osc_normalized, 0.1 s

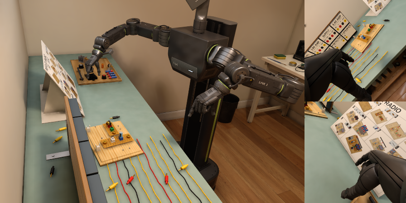R 468 -374 81, 2 16 -99, 97 23 6, 47, tips 13 -1 104, 13 80 105, 5 37 62, -8 34 55, -18 33 50. L 379 360 182, 0 0 -100, -91 42 0, 60, tips 13 11 103, 13 -88 104, 5 -36 62, -9 -33 56, -18 -33 51. Base. Camera 1073 869 679, -57 -66 -48, -78 62 8

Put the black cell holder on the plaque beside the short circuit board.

[-0.053, -0.156, -0.008, 0.019, 0.015, -0.112, -0.16, 0.000, 0.000, 0.000, 0.000, 0.000, 0.000, 0.000, 0.000, 0.000, 0.000, 0.000, 0.000, 0.000, 0.000, 0.000, 0.000, 0.000, 0.000, 0.000, 0.000, 0.000, -0.50, 0.000, 0.000, 0.000, 0.000, 0.000, 0.000, 0.000, 0.000, 0.000, 0.000, 0.000, 0.000, 0.000, 0.000, 0.000, 0.000, 0.000, 0.000]
